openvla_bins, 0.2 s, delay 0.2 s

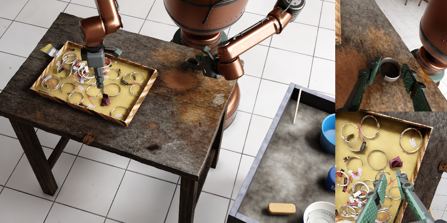R -257 -119 1754, -1 59 80, 8 80 -59, 24. L 109 -209 1933, -49 -19 85, 80 -48 36, 53. Camera 1459, 0 -59 -80

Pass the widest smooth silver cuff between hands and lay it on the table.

128 128 128 128 128 128 45 128 128 128 128 128 128 117
